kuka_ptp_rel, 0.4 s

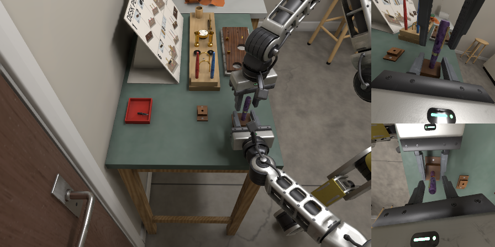R joints 4 132 -12 124 -56 63 117, 309 -374 959, 0 1 -100, 99 -14 0, 44. L joints 72 -22 -99 55 -13 29 -95, 307 -375 907, -32 -93 -17, -95 32 0, 44. Torso joints 338. Base. Camera 660 29 1553, -22 -55 -80, -92 38 -1

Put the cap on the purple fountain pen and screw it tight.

R: PTP_REL {A1 8.28, A2 0.61, A3 5.13, A4 -3.39, A5 6.17, A6 13.15, A7 -1.26}
L: PTP_REL {A1 3.29, A2 10.86, A3 0.64, A4 12.55, A5 0.09, A6 -1.21, A7 1.49}
